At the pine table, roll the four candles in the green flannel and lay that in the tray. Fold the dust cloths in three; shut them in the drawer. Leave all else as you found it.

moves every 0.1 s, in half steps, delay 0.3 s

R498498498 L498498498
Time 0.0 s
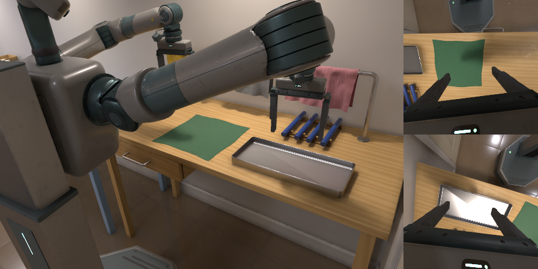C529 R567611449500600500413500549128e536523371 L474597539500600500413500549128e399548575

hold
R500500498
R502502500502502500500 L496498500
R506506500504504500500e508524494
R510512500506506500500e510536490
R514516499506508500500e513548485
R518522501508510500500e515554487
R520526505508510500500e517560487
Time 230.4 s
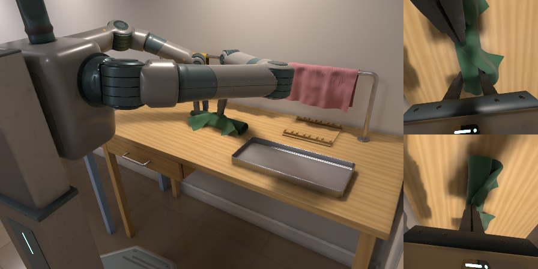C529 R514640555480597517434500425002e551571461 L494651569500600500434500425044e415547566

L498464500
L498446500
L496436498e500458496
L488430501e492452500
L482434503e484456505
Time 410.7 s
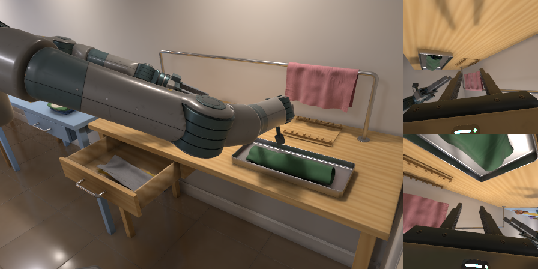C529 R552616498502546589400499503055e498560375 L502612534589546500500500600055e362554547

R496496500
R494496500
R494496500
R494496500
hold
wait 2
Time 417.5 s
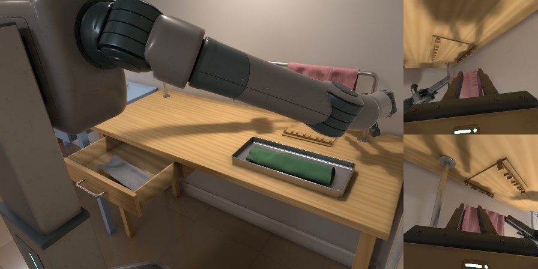C529 R630624512502546589400499503040e567567398 L587622543589546500500500600046e450552535

hold
hold
hold
hold
L492496496
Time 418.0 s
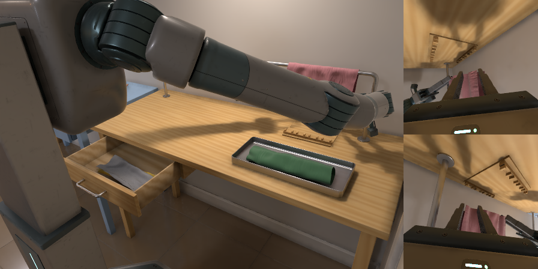C529 R630625515502546589400499503040e566567401 L589622543589546500500500600046e454551530

L490496496
hold
hold
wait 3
R496496500500500500495 L492496496500500500495
hold
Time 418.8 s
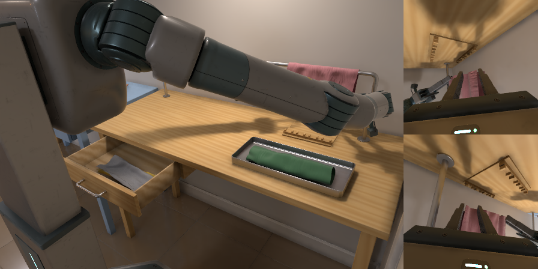C529 R630625515502546589400499503040e566567401 L589622543589546500500500600046e454551531

R496496500500500500495 L494496496500500500495
hold
R496496498500500500495 L494498496500500500495
hold
R496496498500500500495 L492496498500500500495
hold
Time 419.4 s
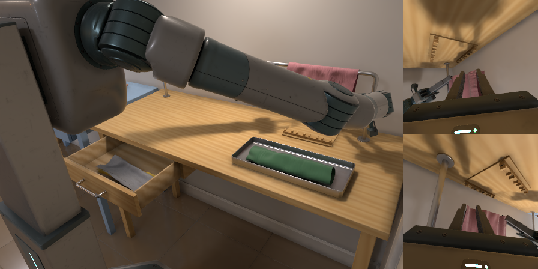C529 R630625515502546589400499503031e566567401 L589622543589546500500500600036e454551531

R496496500500500498495 L492496498500500498495
L494498496
R496496500500500500495 L494498496500500500495
R496496498500500500500
R496496498500500500497 L494496496500500500495
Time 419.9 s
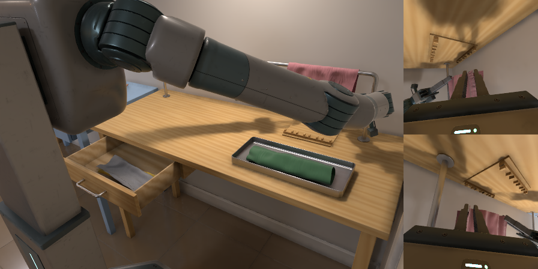C529 R630625514502546589400499503016e566567401 L589622544589546500500500600021e454551531

hold
R496496498500500500497 L492498496500500500497
hold
L492496498500500500497
hold
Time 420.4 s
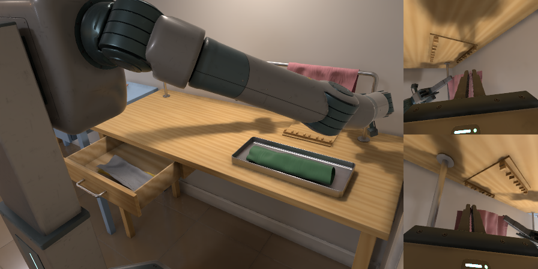C529 R630625515502546589400500503006e566568401 L589622543589546500500500600011e454551531

hold
R496496500500500500505
hold
R498496500 L494498498500498500505
L494498500
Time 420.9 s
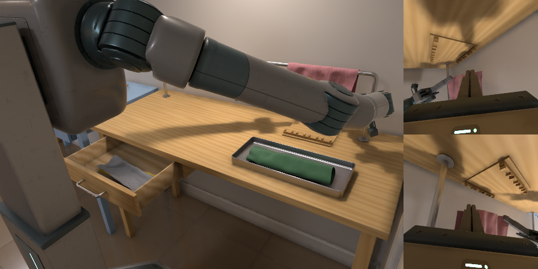C529 R630625514502546589400499503002e566568401 L589622543589546500500500600002e454551531

R500496498 L494498502
R500496498 L492496502
R500496498 L492496502
R500496498 L492496502
R500494500 L492496502
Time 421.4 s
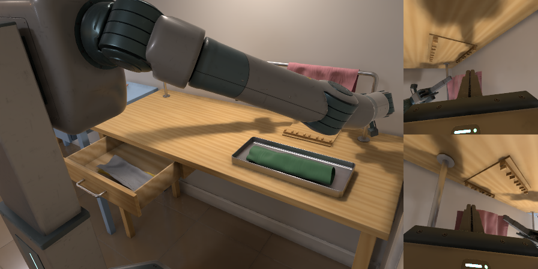C529 R630625515502546589400499503002e566568402 L589623544589547500499500600002e454551531

hold
hold
R498496498
hold
R496496498
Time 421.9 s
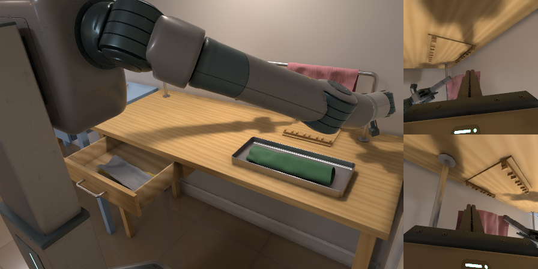C529 R631625515502546589400499503002e566567403 L589622545589547501499500600002e454550531

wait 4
L494498498
hold
hold
hold
R488484491496502500500 L483488489498498502500
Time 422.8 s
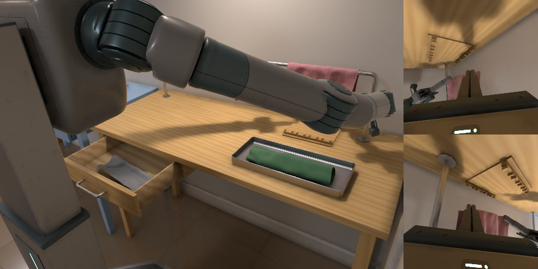C529 R631625515502546589400499503002e566567403 L589622545588547501499500600002e454550531

R479470483492504502500 L473476479494496506500
R466452468486506507500e527442427 L458458464491492512500
R454438460480506509500 L446442453487490519500
R448428454477506513500 L439432447485488523500
R444426457473508515500 L437430449483486525500
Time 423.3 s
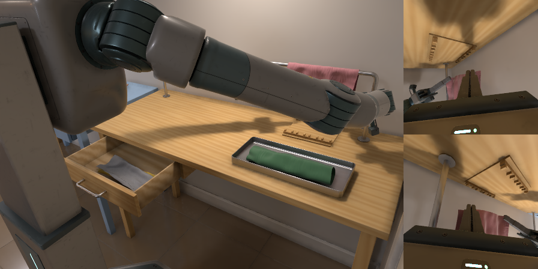C529 R630624514503548588400499504002e567566399 L588622544588548501498501600002e453550533

R446426461473510515500 L440430457481484527500
R448426466471510515500 L442432465481484529500
R451426472471510515500 L445432473479484531500
R453426478469510518500 L447432477479484531500
R455428480469512518500 L449430480479482531500
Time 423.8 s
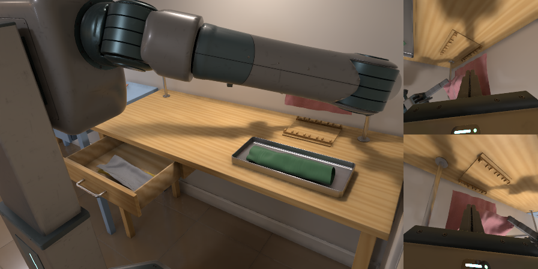C529 R620610505504561579401492511002e573546383 L578608535580560504488510599002e445535545

R455428482469512516500 L449430482479482531500
R453428484469512516500 L449430482481482529500
R451428484469510516500e508446532 L447430483481484529500
R447428485469510516500 L445430483481484529500
R445428483469510516500 L443430483479484529500
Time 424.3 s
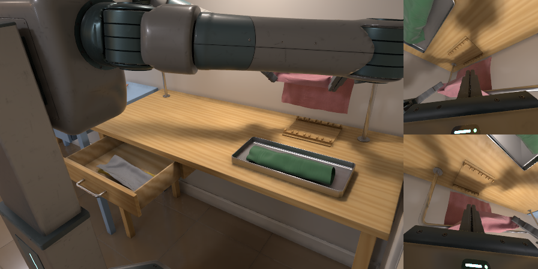C529 R611596501501577564404484521002e575531380 L568594531565576503472520594002e445512545

R443430481469512516500 L441430483479482529500
R441430481469512516500 L439432483479482529500
R439430479471512515500 L437432483481482529500
R437432479471510515500 L435432483481482529500
R433434477469510516500 L431434481481482529500
